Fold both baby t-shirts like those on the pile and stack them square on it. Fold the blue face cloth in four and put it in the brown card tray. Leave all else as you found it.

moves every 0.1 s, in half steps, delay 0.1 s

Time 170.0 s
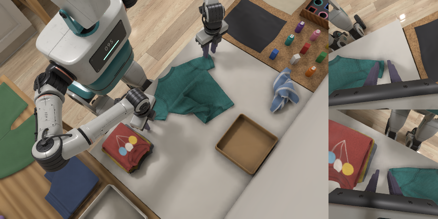C569 R459758328500600500540500592031e402674283 L527758410499600500582501557031e510699483

R524436497500530500500e504464518 L515436486500470500500
R527450498502530499500 L515450486497470499500
R526468496502532496500 L516468483496468500500
R525476494501534494500 L516476483494466501500
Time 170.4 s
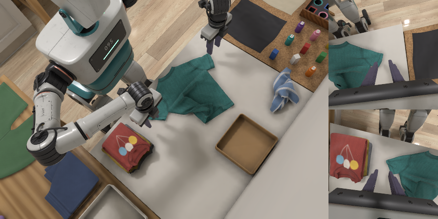C569 R465745328501600500560499580040e402668286 L530745407500600499567501574040e511694479

R525478494501534494500 L513478483493466500500
R526478496501534494500 L512478481493466500500
R526480496501534494500 L512480478494466501500
R525482494501534494500e500484512 L511482477496466500500e502484485
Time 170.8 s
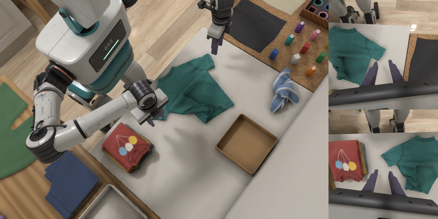C569 R469740326504600501576496565040e403665287 L532740404500600495548504588040e512692477

R526484493503534493500 L510482475494466499500
R526484493503532493500 L509482473493466500500
R526484493501532494500 L509486473494468501500
R526486493501534494500 L508488471494468501500
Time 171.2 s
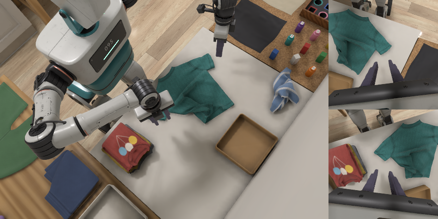C569 R475736325509600501590491542040e403663289 L535736399502600491523508597040e512689473

R526488493501534494500 L507488470493466500500
R526490493501534494500 L506488468494466499500
R528490492500534493500 L506490468496466500500
R528490492500534493500e507484515 L507492465494466501500
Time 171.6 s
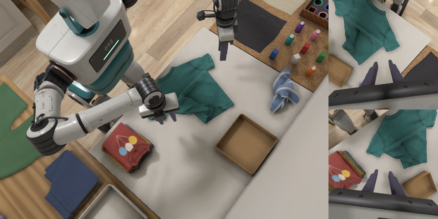C569 R482733324513599499598487514040e405661292 L537733391504599487495513599040e513688469

R528492492501532494500 L506492464494466501500
R528494492503532493500 L506494464493468500500
R527498490503534493500 L505496462493468500500
R527498490501534494500 L504498460494466501500
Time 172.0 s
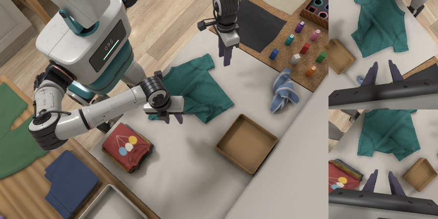C569 R488731322517598496598482489040e408659294 L538731384507598484469518594040e514686464

R525498491501530494500 L503498463496468500500
R516498495501518497500 L501498476497482499500
L499498491497494499500
R500500500499502498500 L500500500
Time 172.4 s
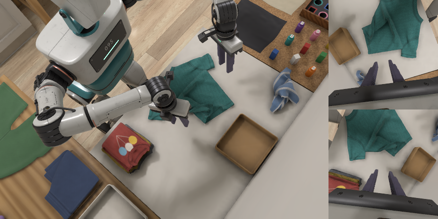C569 R493731320519598493593480468040e410658297 L539731376510598483450520584040e514685458

hold
hold
R510504508503512498500 L507500500498492501495
R520508518505528497500 L514500500498482504490
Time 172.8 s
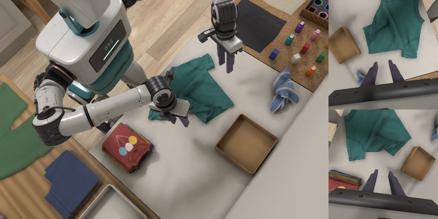C569 R493731320520598493592479467040e410658297 L539731376511598482450521584040e514685458

R525510522507534496500 L517502501498478504500
R524510520507532496500e519492523 L514502500497478502493
R522510520507532496500 L513502499497478502500
R523508521506534494500 L514502500497478502495
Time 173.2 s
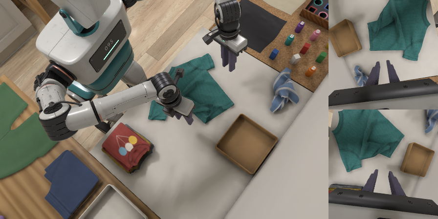C569 R498733324521598493582478446040e415657301 L542731376511598481437521575025e514686458

R523510519506534494500 L514502500497478502500e498492501
R523510519506532494500 L514502500498478504495
R522512517507532496500 L514502500496478505500
R522512517507532496500 L513506499495478503495
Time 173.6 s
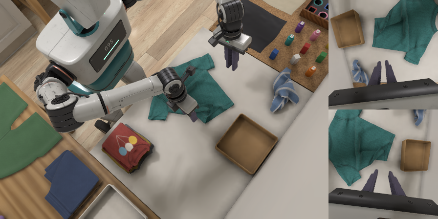C569 R503735328523597491564478427040e419656306 L545731376512597481425521563015e514685458

R522512520506532494500 L513504499497478502500
R522512520506532494500 L513502499497478502500
R522512517506532494500 L513504499497478502500
R521514515507534496500 L515506498497478502490
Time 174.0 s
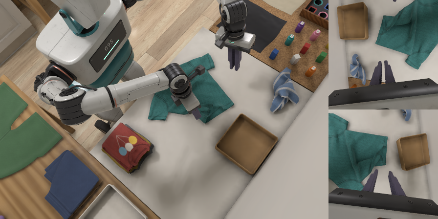C569 R508738332524597490543480412040e424656311 L548732376513597480415521548010e514685458

R519514516507534496500 L513504499498478504500
R522512517506532494500 L513504499498478504500
R522512517506530494500 L512506497495482503500
R522514517506530494500 L515506498495484503500
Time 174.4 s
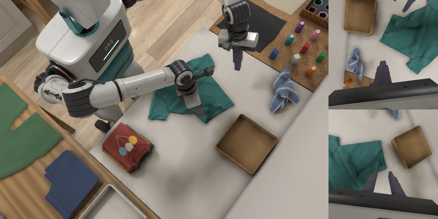C569 R512741336525596489519484403040e428657316 L551733376514597481407520532000e515686456

R523516519506530494500e522502531 L515506498495486503500
R526516519507530496500e523506533 L514508496493486504500
R525516517507530496500e522512529 L517510497493486504500
R525516517506530494500e522518520 L517512497495486503500
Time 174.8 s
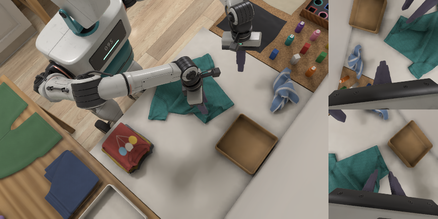C569 R518744340526596487495488401040e433658322 L554735375513597478404518521000e515687456

R524514516506530494500e523522514 L514510496495486503500
R521516515506530494500e521522515 L514508496495486503500
R520518513506530494500e520522513 L512508497493486504500
R516518511506530494500e520526506 L511508498493486504500
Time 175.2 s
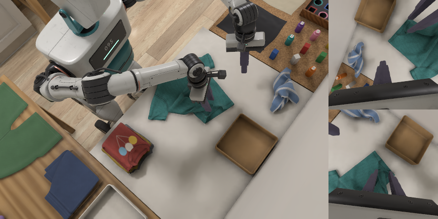C569 R523747343526595486471494404040e438663326 L558737374513596475402516509000e515689456

R512518509506530494500e514524500 L508504497495486503500
R508520505507528496500e511522498 L503502498495486503500
R503522501503518498500e508518497
R500522500
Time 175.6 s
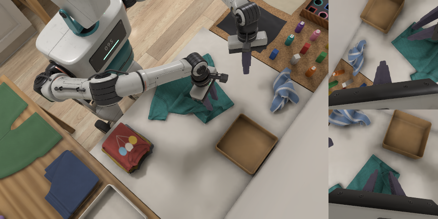C569 R526752345526595484450499413040e441668327 L559738374513595473401513498000e515690457

R499524503
R500526500
R500528500
R500528500
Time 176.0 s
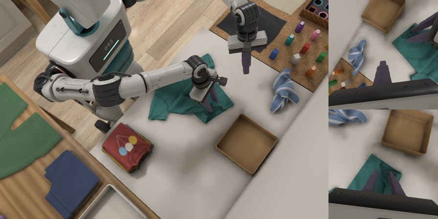C569 R526756346526595484448500415040e443671327 L559738374513595472401513497000e515690457

R500516500e502512492
hold
hold
R500502500
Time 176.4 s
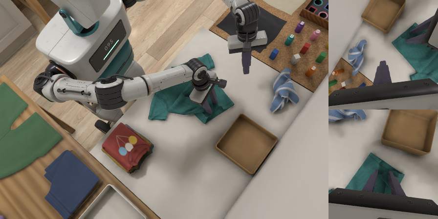C569 R526760345526595484448500414040e443673326 L559738374513595472401513497000e515690457

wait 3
R499500498500500500491
R498498497500500500483
R499498494
R499500494502500499474
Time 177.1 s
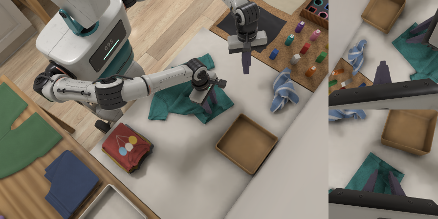C569 R526760345526595484448500414040e443673326 L559738374513595472401513497000e515690457

R498500497
R498498497500500500493
R498498497498500501493
R498498497500500500495
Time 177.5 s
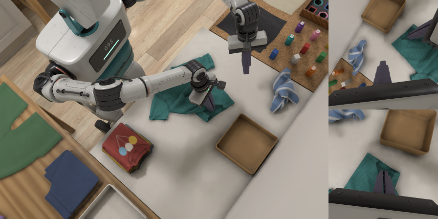C569 R525760344527595484448500414003e443672325 L559738374513595472401513497000e515690457

hold
hold
hold
hold
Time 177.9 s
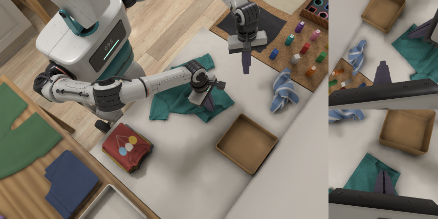C569 R525760344527595484448500414003e442672324 L559738374513595472401513497000e515690457

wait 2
R499484494
R498468489
R497462483 L500500500
R494466478500502500500
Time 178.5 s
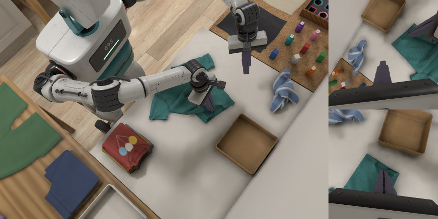C569 R525757343527595484448500414002e441670323 L559738374513595472401513497000e515690457

R489470471500508500500
R490472464500514500500
R487478456499518503500
R484482451498518501500
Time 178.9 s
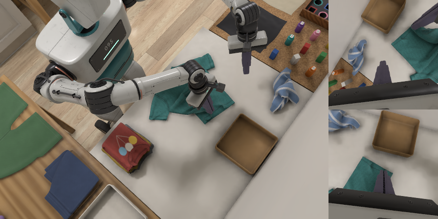C569 R523750337526595483444501417002e438667320 L559738374513595472401513497000e515690457

R488488470500512500500
R495496489
hold
hold
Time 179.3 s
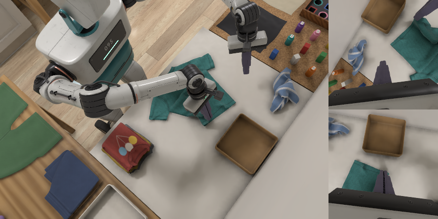C569 R520747330524595481437500423002e436665318 L559738374513595472401513497000e515690457

hold
hold
hold
R495502489500502500500 L480522463498502501500
R491504477503504501500 L461542430498506504500
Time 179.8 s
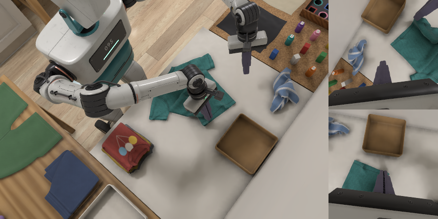C569 R520747330524595480437500423002e436665318 L559739373513595472401513497000e515690457

R490504473504506500500 L455548420496506505500
R490504476503506501500 L460544428496506505500
R492502479501506502500 L465540439496508505500
R493502481503506501500 L471538450496506505500
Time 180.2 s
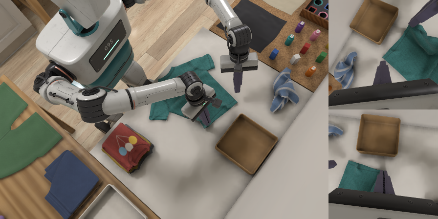C569 R518748324523596481434501425002e434665314 L550749356508595469400509502000e516694447

R495502484503506501500 L480532463495506503500
R496502490503506501500 L485530476495506503500
R499502494 L493526488497504502500
R500502493 L496524493
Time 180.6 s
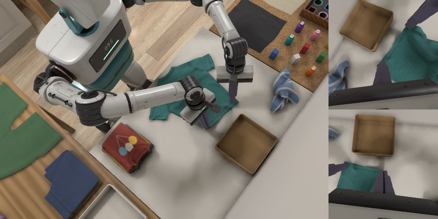C569 R517748321521596483431503428002e433666312 L545756349504594466400506506000e516698442

L498520497
R501500497 L499520498
R501502497 L498518501
L500514500
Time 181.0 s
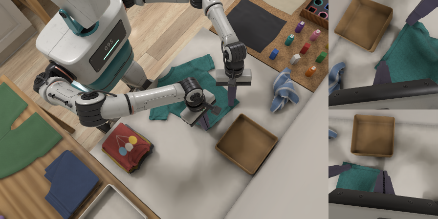C569 R517749320521596483431502428002e433666312 L545761348504594466400506506000e516701442

hold
L500502500
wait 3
R504504495500504500500 L510502505501494502500
R507510489500510500500 L521502511499488503500
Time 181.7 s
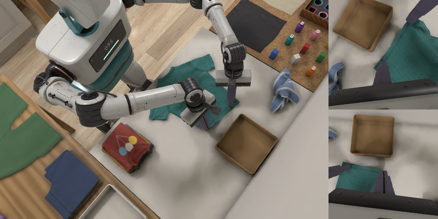C569 R517749320522596483430503428002e433666311 L545762348504594466400506506000e516701442

R508514486500512500500 L525502513498484501500
R506514487502510499500 L525502513500484500500
R507516489502510499500 L525502513501486502500
R507516489500510500500 L523502514501486502500
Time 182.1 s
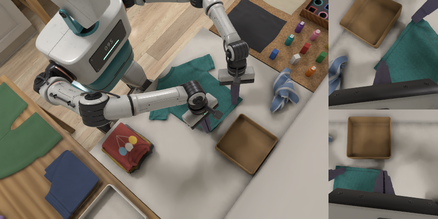C569 R519751318520596482426503433002e434669312 L550762351506594466400505496000e516701443

R505516490500508500500 L520502513500486500500
R504516491499506498500 L520502513500486500500
R505516490497506499500e508518497 L519502512500488500500
R506516491498506501500e510524496 L519502512500488500500
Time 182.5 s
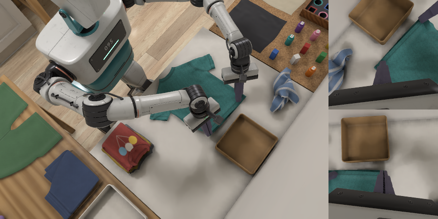C569 R520755315520596480421504438002e436671312 L554762354509594467401504485000e516701444

R505518492e509518499 L519502512502488499500
R504518491500504500500 L516502511502488499500
L510502508
R501504497
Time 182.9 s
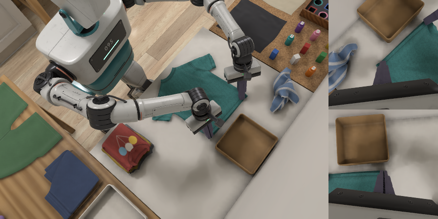C569 R521759314519596479419503441002e437675312 L557762356511594468403504477000e516701445

hold
L501502502
R499500498498500501518
R499504498
R499506498
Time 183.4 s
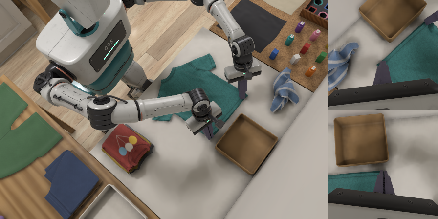C569 R521759313519596479419503441002e438675312 L558762356512594468403504476000e516701445

R497506495 L501498502
R494504490 L500496500
R491502485 L499490498
R489500479 L499482498
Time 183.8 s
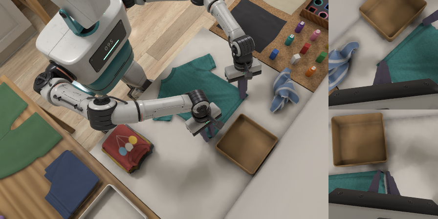C569 R520760312518596479419502441020e437676311 L558762357512594468403504476000e516701445

R487500480 L499478498
R487500482501498502506 L499478498500500500510
R488488488499484503500 L497472499500500500508
R489474493499470506513 L494464501500500500513
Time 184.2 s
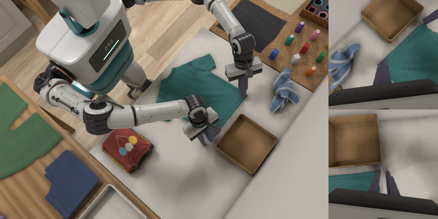C569 R518760308518596479420502441020e435675308 L558757357512594468403504476000e516699445

R486456500499464506500 L489456502
R482446502499464506520 L488454503500500500510
R482448504497464507500 L485456502
R483456506498462508500 L485462502500500500516
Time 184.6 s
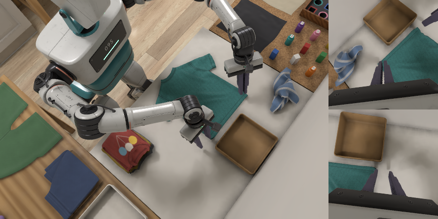C569 R515753307519596482434499425041e429671304 L556750357512594468403504476006e516695446

R483468506497464507500 L487470501502506499500
R482476504496466505500 L488480503505512497500
R482482504494466506500 L487482501504514495500e497480499
R482482504495464508500 L488482503504512495500e498484501
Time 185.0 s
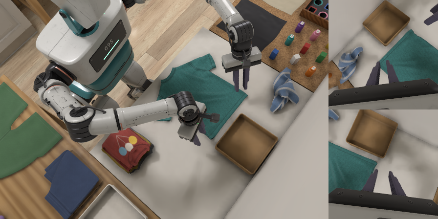C569 R510744308519597485461494408040e425668301 L553741357512594469402506480022e516692446

R480482505495464508500 L490482504504512495500e499490498
R481482507496466505500 L489484502506514494504e498490497
R479484508496466505500 L488484500506514494500e496486498
R478484506494466506500 L487484501504514495506
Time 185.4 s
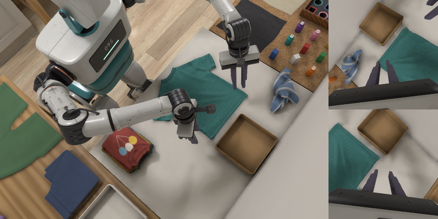C569 R506740309519597486487489401040e422666299 L550738358513595471401511490022e515688446

R479486508494466506500 L488486503504514495500
R479486508497464507500 L490486504504512495500
R477488509497464507500 L489486502504512495500
R477488509494466506500 L487486501505514497500
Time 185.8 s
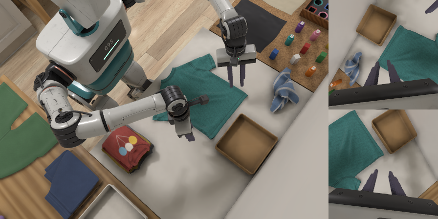C569 R501736311518598488515485402040e418665297 L548734358514595473401515501028e515686446

R477488509494466506500 L488488503505514497500
R476488510494466506500e486490497 L489490502504512495504
R476490510494466506500e486490497 L489490502506512494500
R477490512497466507500e487494494 L488490503506514494506
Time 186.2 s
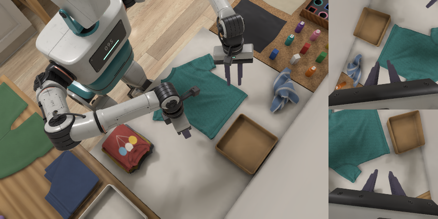C569 R496734313517598488541482411040e415663295 L545732359515596474402518511028e514684446

R475492513497466507500 L488492503504514495500
R475494513494464506500 L489494502504514495500
R475494513494464506500 L489494502504512495500
R473494514497466507500 L489494502504512495500
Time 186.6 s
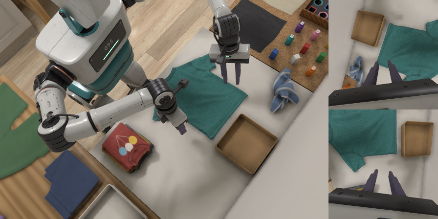C569 R491732316516598489561481423040e411662294 L543730359516596476404521521034e514683446

R472494515497466507500 L488496503505514497500
R474496516494466506500 L488496503505514497504
R474498516494466506500 L489498502504514495500
R473500514496468505500 L489498502504512495500
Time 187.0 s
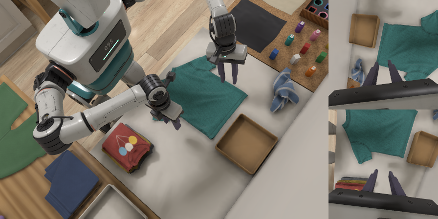C569 R485731319515598489582482446040e409662292 L540729360517596478408523533034e514682446

R482500509498480504500
L497500499502502499500
hold
hold
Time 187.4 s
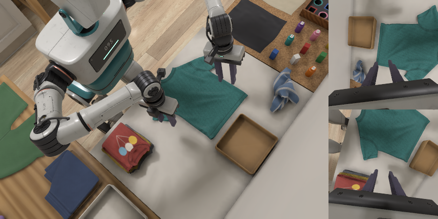C569 R481731321514598489590483460040e407662291 L539728360518596479411525538038e513681446

hold
hold
R491506508498484501500 L497504483497486502500
R481510514495470503500 L491508466496474505500
R478512514493466504500e492498498 L488510458496470505500
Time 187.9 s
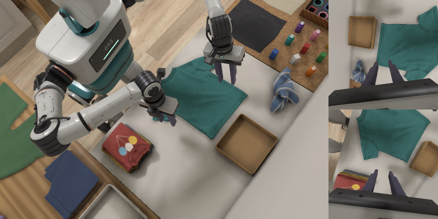C569 R481731322514598489591483461040e407663291 L539728360518596479410525537038e513681445

R480512513493466504500 L486512459496468505500
R481514514495464503500 L487512461494468506500
R481514514495464503500 L486514459494468506500
R481516512495466503500 L486516459496468505500
